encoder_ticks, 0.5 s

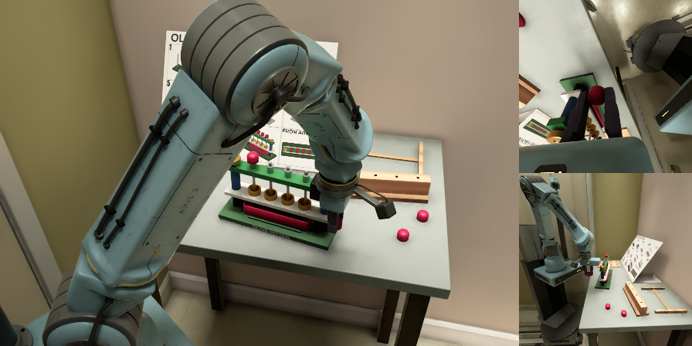R joints 38 28 39 120 -40 47 -107, 478 -55 115, 1 0 -100, -92 -40 -1, 23. Torso joints 524. Base. Camera -27 -457 736, 50 60 -62, 75 -66 -3
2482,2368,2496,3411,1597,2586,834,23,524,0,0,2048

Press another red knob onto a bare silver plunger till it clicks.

2416,2269,2571,3397,1665,2699,860,10,524,0,0,2048
